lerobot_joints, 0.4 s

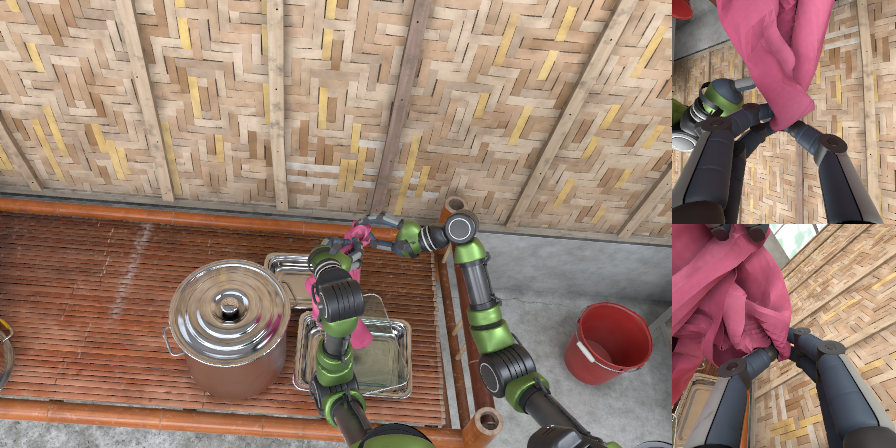R joints -25 57 71 52 -98 -7, 688 268 632, 33 94 -5, 54 -14 83, 0, tips 0 -2 144, 12 2 147, -12 2 147. L joints 18 41 137 -1 -107 -114, 600 308 675, 80 -35 -50, 44 89 8, 0, tips 0 0 145, 12 -14 144, -12 -10 149. Torso joints 438. Camera -176 384 1783, 60 -3 -80, 4 -100 7
{"right_j1.pos": -25.1, "right_j2.pos": 56.7, "right_j3.pos": 70.9, "right_j4.pos": 51.7, "right_j5.pos": -98.2, "right_j6.pos": -6.7, "right_grip.pos": 0, "right_thumb_x.pos": 0.0, "right_thumb_y.pos": -2.4, "right_thumb_z.pos": 144.3, "right_index_x.pos": 11.5, "right_index_y.pos": 1.5, "right_index_z.pos": 146.8, "right_middle_x.pos": -11.5, "right_middle_y.pos": 2.3, "right_middle_z.pos": 147.2, "left_j1.pos": 18.1, "left_j2.pos": 40.7, "left_j3.pos": 137.4, "left_j4.pos": -1.0, "left_j5.pos": -107.2, "left_j6.pos": -113.6, "left_grip.pos": 0, "left_thumb_x.pos": 0.0, "left_thumb_y.pos": 0.5, "left_thumb_z.pos": 144.6, "left_index_x.pos": 11.5, "left_index_y.pos": -13.6, "left_index_z.pos": 143.8, "left_middle_x.pos": -11.5, "left_middle_y.pos": -10.4, "left_middle_z.pos": 148.5, "t1.pos": 437.6}

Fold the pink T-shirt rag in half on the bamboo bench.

{"right_j1.pos": -25.1, "right_j2.pos": 57.1, "right_j3.pos": 71.0, "right_j4.pos": 52.2, "right_j5.pos": -98.0, "right_j6.pos": -3.8, "right_grip.pos": 0, "right_thumb_x.pos": 0.0, "right_thumb_y.pos": 23.8, "right_thumb_z.pos": 127.1, "right_index_x.pos": 11.5, "right_index_y.pos": -22.1, "right_index_z.pos": 132.1, "right_middle_x.pos": -11.5, "right_middle_y.pos": -21.5, "right_middle_z.pos": 132.9, "left_j1.pos": 17.9, "left_j2.pos": 40.9, "left_j3.pos": 137.0, "left_j4.pos": -1.8, "left_j5.pos": -107.3, "left_j6.pos": -113.9, "left_grip.pos": 0, "left_thumb_x.pos": 0.0, "left_thumb_y.pos": -26.2, "left_thumb_z.pos": 125.9, "left_index_x.pos": 11.5, "left_index_y.pos": 0.1, "left_index_z.pos": 138.2, "left_middle_x.pos": -11.5, "left_middle_y.pos": 17.5, "left_middle_z.pos": 133.5, "t1.pos": 437.7}
